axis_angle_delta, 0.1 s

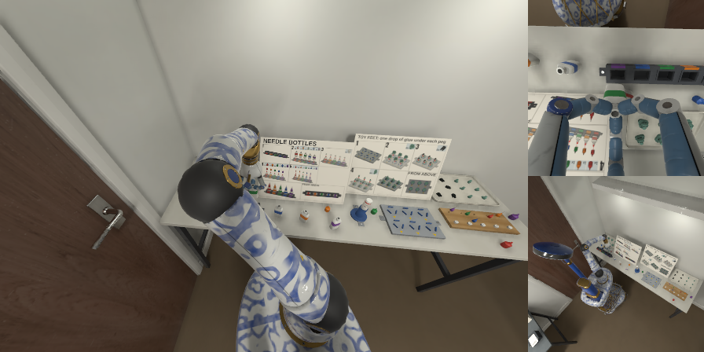R 493 86 936, -1 -1 -100, 72 69 -2, 9, tips 0 -14 132, 11 5 132, -10 6 132. Base. Camera 18 135 1509, 67 -14 -73, -20 -98 0

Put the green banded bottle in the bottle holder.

position: 1.2 5.3 -0.7; rotation: 0.93 -0.37 0.05 0.5; gripper: 0.0; thumb: 0.0 0.9 -0.5; index: -1.1 -0.9 -0.9; middle: 1.1 -0.7 -0.9
base: 0.0 0.0 0.0
